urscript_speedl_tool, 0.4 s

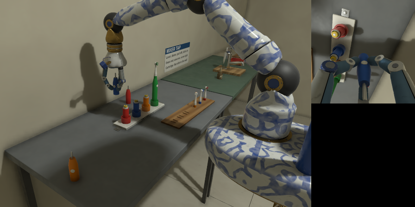R -152 336 899, 0 100 2, -66 -2 75, 18, tips 0 -16 146, 15 9 146, -15 9 146. Base. Camera 1274, 1 41 91, 100 -4 0

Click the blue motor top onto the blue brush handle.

speedl(in_tool([-0.048, -0.056, -0.054, 0.01, -0.01, -1.01]), a=5)
rq_move(212)
set_thumb([0.000, 0.000, 0.000])
set_index([0.000, 0.000, 0.000])
set_middle([0.000, 0.000, 0.000])
set_base([0.000, 0.000, 0.000])
